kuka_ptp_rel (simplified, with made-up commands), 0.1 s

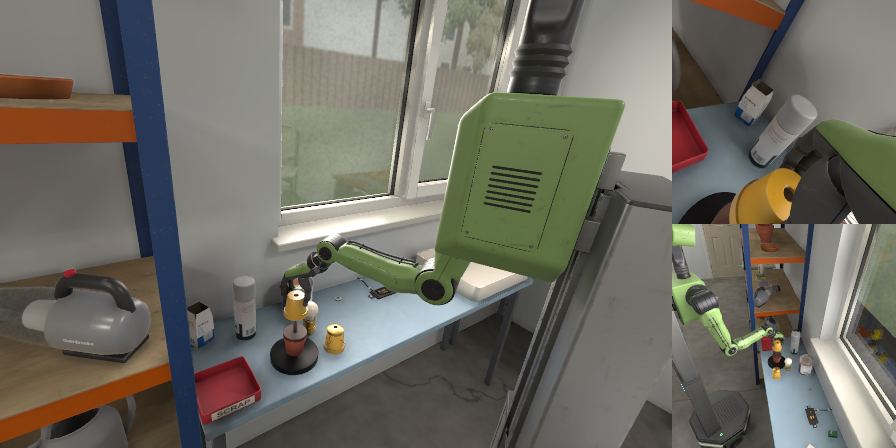R joints 7 1 90 -60 2, 531 -166 224, 0 0 -100, 100 -3 0, 51, tips 15 14 124, 21 80 125, 4 79 126, -13 74 122. Torso joints 937. Base. Camera 55 555 812, 42 -83 -36, -88 -47 7

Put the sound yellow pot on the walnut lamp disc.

PTP_REL {A1 0.09, A2 0.02, A3 -1.92, A4 1.84, A5 0.01}
GRIP(36.2)
